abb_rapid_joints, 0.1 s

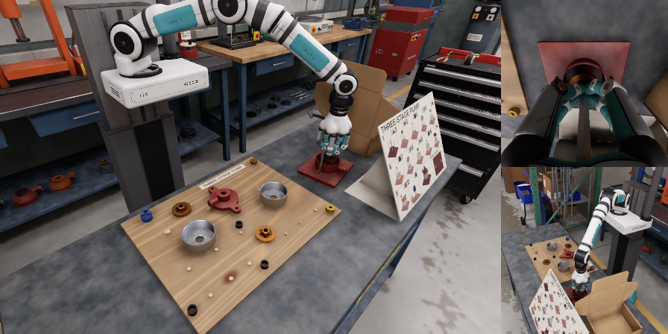R joints -36 65 60 0 55 -9, 623 405 85, 0 0 -100, 71 70 0, 8, tips 0 -13 145, 13 -5 145, 7 9 145, -7 9 145, -12 -5 146. Torso joints 786. Base. Camera 1030 -377 609, -59 56 -59, 68 73 1
MoveAbsJ [-35.7,65.1,59.7,0.0,54.9,-8.9], vmax, fine, tool0;
g_MoveTo 7.8;
Set_thumb [0.0,-12.6,144.9];
Set_index [12.6,-5.0,144.9];
Set_middle [7.1,9.0,145.1];
Set_ring [-7.4,8.8,144.8];
Set_little [-12.3,-4.9,145.6];
Set_torso [786.0];
Set_base [0.0,0.0,0.0];

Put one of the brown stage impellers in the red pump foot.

MoveAbsJ [-35.4,65.8,58.5,0.1,55.4,-15.6], vmax, fine, tool0;
g_MoveTo 0.0;
Set_thumb [0.0,-2.4,138.9];
Set_index [-1.2,0.0,135.3];
Set_middle [-2.3,-3.8,135.4];
Set_ring [1.9,-3.4,135.2];
Set_little [3.3,0.5,135.2];
Set_base [-0.1,0.0,0.0];
